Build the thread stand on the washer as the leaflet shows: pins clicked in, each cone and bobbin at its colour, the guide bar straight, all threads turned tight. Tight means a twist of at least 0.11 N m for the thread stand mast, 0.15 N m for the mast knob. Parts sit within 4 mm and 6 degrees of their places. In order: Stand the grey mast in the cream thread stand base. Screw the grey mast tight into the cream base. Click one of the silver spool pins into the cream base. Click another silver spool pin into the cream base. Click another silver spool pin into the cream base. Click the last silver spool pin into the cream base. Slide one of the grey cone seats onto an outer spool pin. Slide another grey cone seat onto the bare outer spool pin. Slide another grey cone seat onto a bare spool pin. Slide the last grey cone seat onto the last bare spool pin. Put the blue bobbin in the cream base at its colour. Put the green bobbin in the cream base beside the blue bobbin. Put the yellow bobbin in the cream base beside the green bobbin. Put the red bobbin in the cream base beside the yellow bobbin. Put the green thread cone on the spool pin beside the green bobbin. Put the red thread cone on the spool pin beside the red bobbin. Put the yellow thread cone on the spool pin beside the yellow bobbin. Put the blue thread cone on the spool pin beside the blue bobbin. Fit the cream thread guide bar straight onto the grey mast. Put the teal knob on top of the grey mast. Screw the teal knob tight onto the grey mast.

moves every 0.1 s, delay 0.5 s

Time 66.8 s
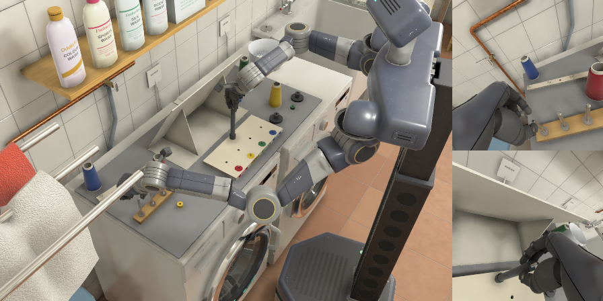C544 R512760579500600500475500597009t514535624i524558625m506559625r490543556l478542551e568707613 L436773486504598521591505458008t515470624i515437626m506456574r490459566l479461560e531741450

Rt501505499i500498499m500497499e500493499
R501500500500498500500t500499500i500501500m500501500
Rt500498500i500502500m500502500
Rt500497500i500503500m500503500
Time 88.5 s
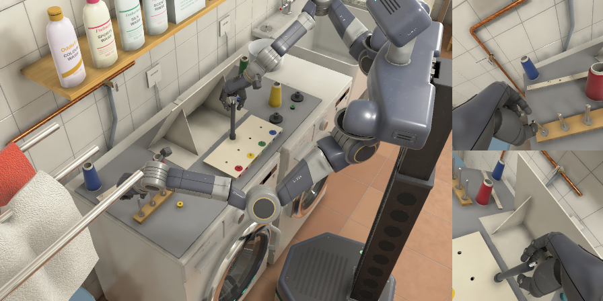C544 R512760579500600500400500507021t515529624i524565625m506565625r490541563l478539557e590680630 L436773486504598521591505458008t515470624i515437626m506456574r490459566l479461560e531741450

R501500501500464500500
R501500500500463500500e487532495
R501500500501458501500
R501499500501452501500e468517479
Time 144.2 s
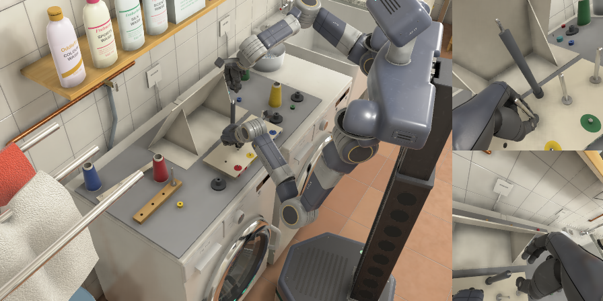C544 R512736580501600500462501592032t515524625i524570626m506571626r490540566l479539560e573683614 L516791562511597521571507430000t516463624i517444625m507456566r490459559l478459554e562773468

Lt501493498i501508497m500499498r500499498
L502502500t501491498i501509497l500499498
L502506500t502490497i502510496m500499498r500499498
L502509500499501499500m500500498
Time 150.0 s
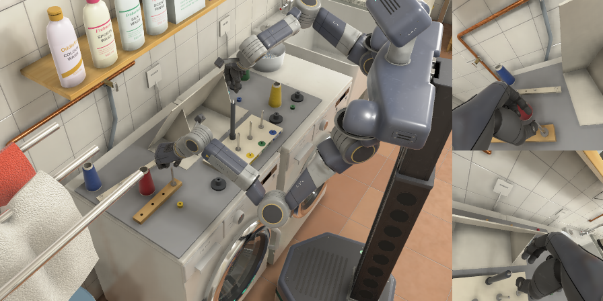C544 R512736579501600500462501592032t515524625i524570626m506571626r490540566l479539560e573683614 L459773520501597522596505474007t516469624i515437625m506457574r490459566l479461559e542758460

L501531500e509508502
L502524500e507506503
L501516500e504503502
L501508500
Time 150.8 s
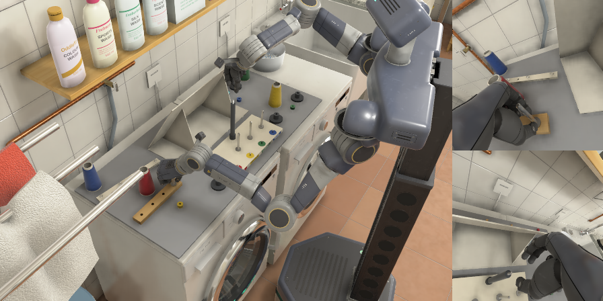C544 R512736579501600500462501592032t515524625i524570626m506571626r490540566l479539560e573683614 L459792519501598521596505474007t516469624i515437625m506457574r490459566l479461559e548764460

R510509506500496501500 Lt499497500i500503500
R518520513500492501500 L502500501t499496500
R526529519499489500500 Lt500496500i501504500
R531535523500486500500e529512534 Lt500496500i500504500
R533537524500485500500e534513534 Lt500496500i500504500
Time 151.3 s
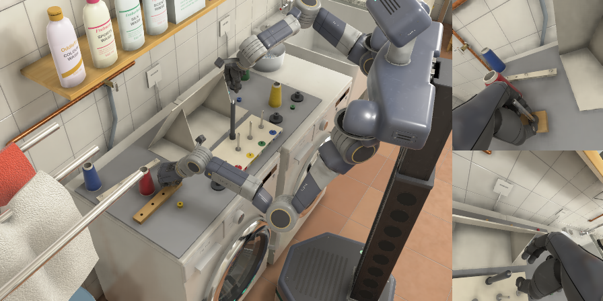C544 R512736579501600500462501592032t515524625i524570626m506571626r490540566l479539560e573683614 L459795519501598521596505474007t516469624i515437625m506457574r490459566l479461559e549765461

R533537523500485500500e537514532 Lt500496500i500504500
R532538523500485500500e540514529 Lt500499500i500501500
R532538523500485500500e543513526 Lt501495498i501505498m500500499r500500499l500500499
R533537523500486501500e546514523 Lt501491496i502510496m500500497r500500497l501500497
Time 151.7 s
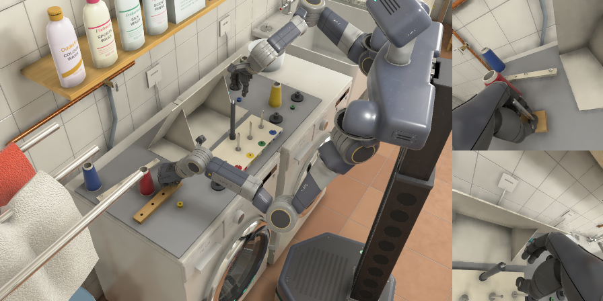C544 R520747586501600500449501586032t515524625i524570626m506571626r490540566l479539560e579687623 L459795519501598521596505474001t515465624i516441625m506456574r490459566l479461559e549765461

R533537523500486501500e549514520 Lt501490496i502511496
R532537523499485500500e549512514 L501495499t501489496m500500497r500500497l501499497
R531535522500486500500e547509510 L501491499t501490497m500500497r499500497
R527529517500488500500 L501488499m500500497l500500498
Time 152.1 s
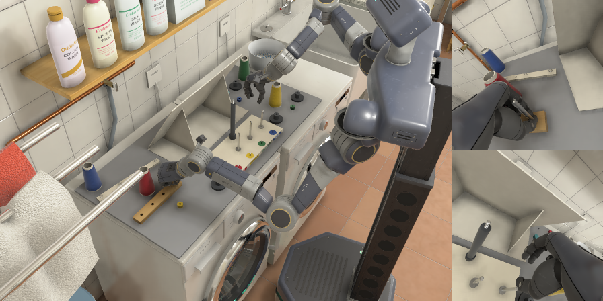C544 R534764596500600500431500572032t515524625i524570626m506571626r490540566l479539560e595692637 L459795519501598521596505474000t515463625i516443626m506456574r490459566l479461559e549765461

R520522512500491500500 L501488500m500500497r500500497l500500498
R513514509500494500500 L504487502500501501500
R508509505500497500500 L510489505500503500500m500500497r500499497l500499498
R504504502 L516491508500505500500
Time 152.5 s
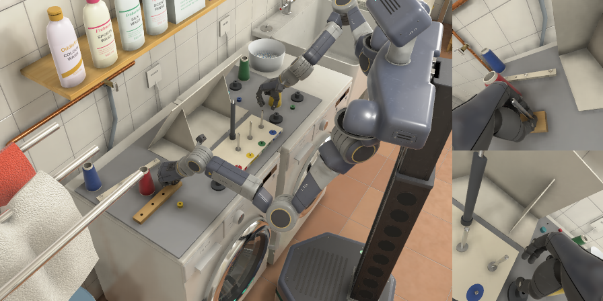C544 R548780607500600500416500555032t515524625i524570626m506571626r490540566l479539560e617698646 L459793519501598521596505474000t515462624i516444625m506456570r491459563l479461556e549765461

L522492512500506500500m500500497r500499498l500499498
R501499500500500500500 L531492518500509500500
L540494524500513500500t502490497m500499498r500499498l500499499
L545496527500514500500e511507501
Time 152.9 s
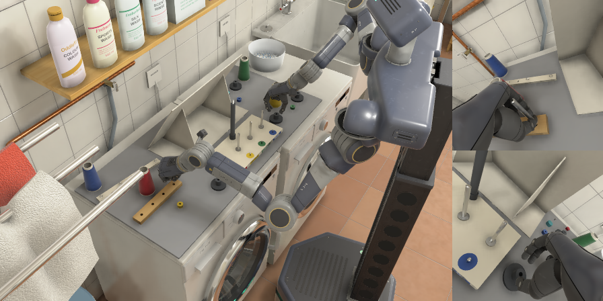C544 R556789612500600500410500544032t515524625i524570626m506571626r490540566l479539560e631701648 L461788520500598521596505473000t515462624i516444625m506456567r490459559l479460553e548764460

L547499528500515500500
L546503528500516499500
L544505526500515499500
L537506521500513499500
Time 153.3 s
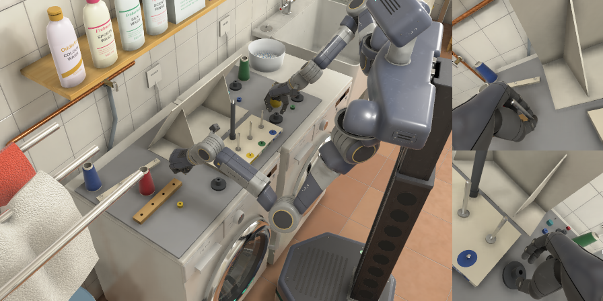C544 R556790612500600500410500543032t515524625i524570626m506571626r490540566l479539560e633701648 L472785527503598521592506462000t515462624i516444625m506456564r490458557l478459551e551766461

L529505515500510500500
L520503510500507500500
L512502505500505500500
L507502503
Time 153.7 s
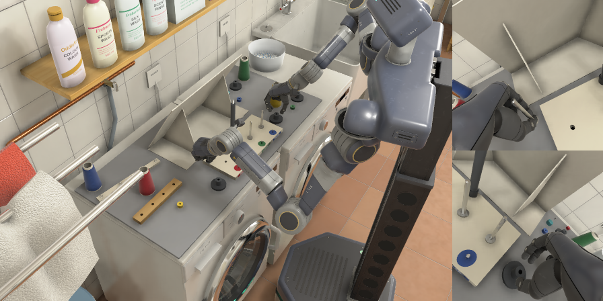C544 R557790613500600500410500543032t515524625i524570626m506571626r490540566l479539560e633701648 L492786540508598519581505441000t515462624i516444625m506455563r490458556l478458551e557770462

L504501501501501499500
L502499500
L501499499500501500500
hold
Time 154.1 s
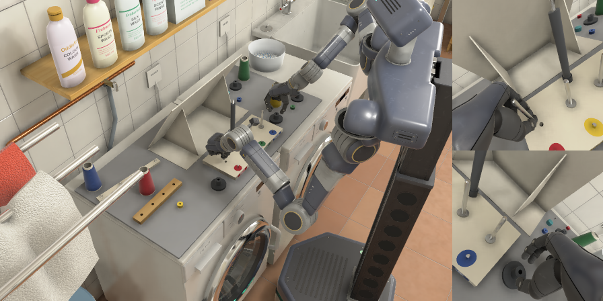C544 R556790613500600500410500543032t515524625i524570626m506571626r490540566l479539560e632701648 L504788546510598518572505431000t515462624i516444625m506455563r490458556l478458551e561772464

hold
hold
hold
hold
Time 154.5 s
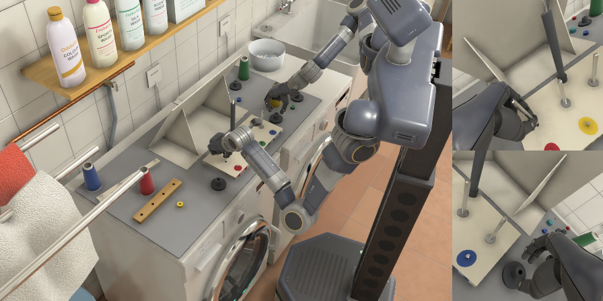C544 R556790613500600500410500543032t515524625i524570626m506571626r490540566l479539560e632701648 L505788547511598518571505429000t515462624i516444625m506455563r490458556l478458551e562773464

R500499499 L500499498
hold
R500499499 L500500498
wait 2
L501501499501499501500
L501502499502499501500
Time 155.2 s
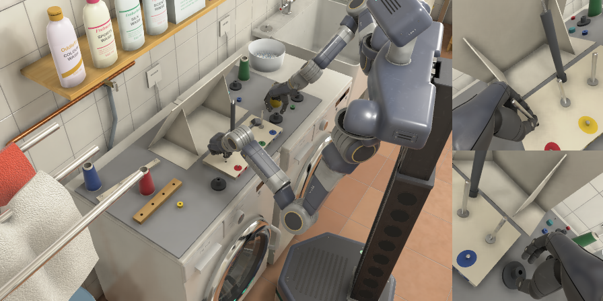C544 R556790613500600500410500543032t515524625i524570626m506571626r490540566l479539560e632701648 L505788547511598518570505429000t515462624i516444625m506455563r490458556l478458551e561773464

L501504499
L501505499
L501506499
L501506499
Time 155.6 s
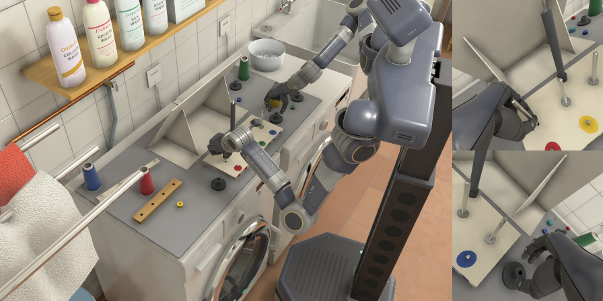C544 R556790612500600500410500543032t515524625i524570626m506571626r490540566l479539560e632701648 L505788547511598518570505429000t515462624i516444625m506455563r490458556l478458551e562773464

L501506499
L501506499
hold
hold
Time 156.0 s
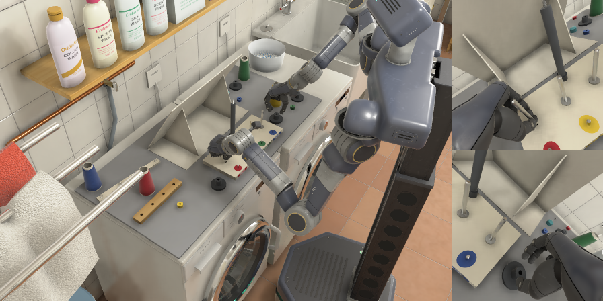C544 R556790612500600500410500543032t515524625i524570626m506571626r490540566l479539560e632701648 L505791547510598519571507430000t515462624i516444625m506455563r490458556l478458551e564774464

hold
R502503500 L500505499
R503508501 L500509499e500500498
R502511500 L501511500
